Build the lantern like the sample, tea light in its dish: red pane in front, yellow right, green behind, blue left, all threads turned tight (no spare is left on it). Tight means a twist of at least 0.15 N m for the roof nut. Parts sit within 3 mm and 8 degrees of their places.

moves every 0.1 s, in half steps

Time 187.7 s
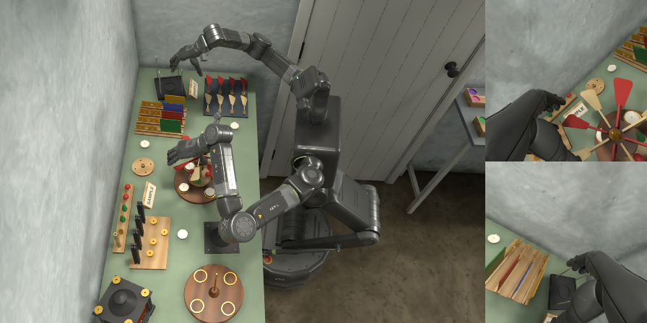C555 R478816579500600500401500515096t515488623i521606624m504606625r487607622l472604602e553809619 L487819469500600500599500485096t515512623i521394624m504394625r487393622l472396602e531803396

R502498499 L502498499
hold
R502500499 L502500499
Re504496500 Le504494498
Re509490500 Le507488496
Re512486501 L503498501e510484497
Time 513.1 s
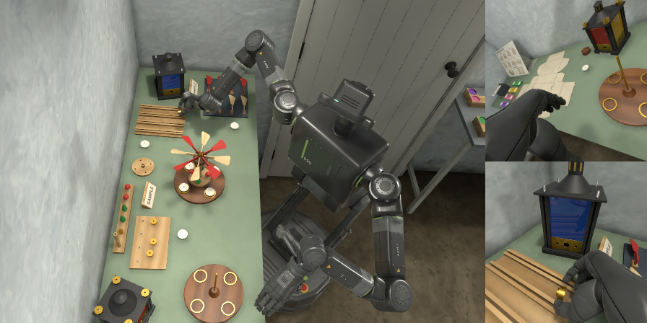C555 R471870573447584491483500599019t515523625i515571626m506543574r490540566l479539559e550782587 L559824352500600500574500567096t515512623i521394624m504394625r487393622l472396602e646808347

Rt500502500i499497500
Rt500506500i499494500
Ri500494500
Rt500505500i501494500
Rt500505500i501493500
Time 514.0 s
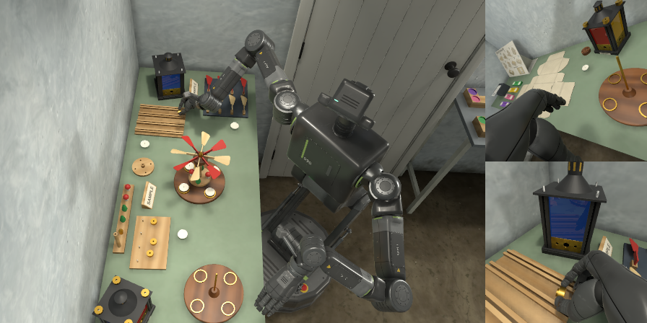C555 R471870573447584491483500599008t515529624i516561626m506543574r490540566l479539559e550782588 L559824352500600500574500567096t515512623i521394624m504394625r487393622l472396602e646808347

Ri501494498l500500497
Ri500494498m500500497r500500497
Rm500500497r500500497l501500497
Rt500506499m500500497r500500497l500501498
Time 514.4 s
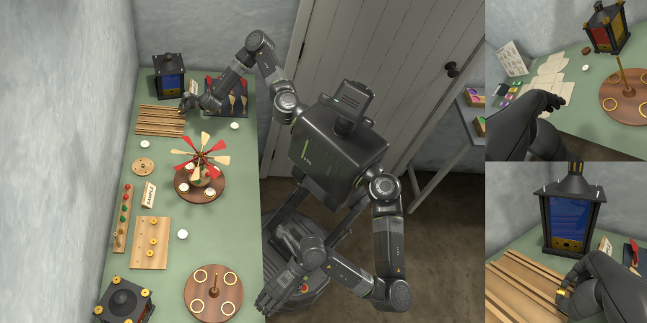C555 R471870573446584491483500599005t516532624i516560625m507544570r490540562l479539556e550782587 L559824352500600500574500567096t515512623i521394624m504394625r487393622l472396602e647808347

Rm500500497r500501498
Rm500500497l500501499
Rr500501499l500501499
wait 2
R499496498
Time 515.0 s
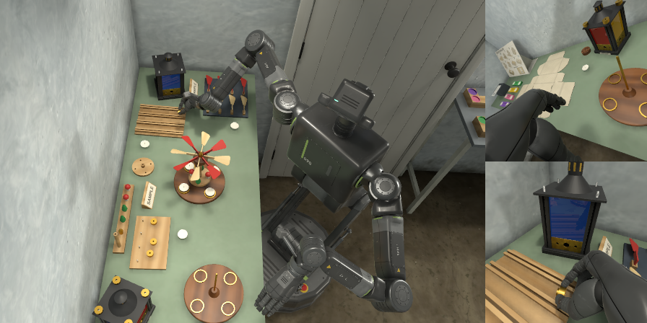C555 R471870573447584491483500599005t516532624i516560625m507544567r490541560l478541554e550782588 L559824352500600500574500567096t515512623i521394624m504394625r487393622l472396602e647808347

R499494498
R501492497
R501488497t500505499i501495499r499501499
R500486496500502500500
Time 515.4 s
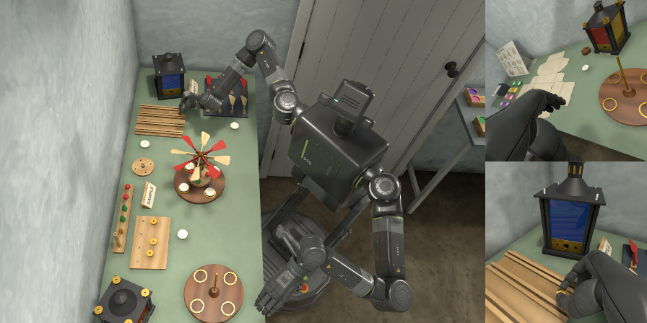C555 R472868573447584491483500599000t516536624i516557624m507544566r490541559l478541554e551781588 L559824352500600500574500567096t515512623i521394624m504394625r487393622l472396602e646808347

R499484494i501496499
R500488487501506502500t500503499i500497499m500501499
R501490479500508500500t500504499i500496499r500501499l500500499
R500494478500508500500t499500501i499502502m499500508r500498507l501498506
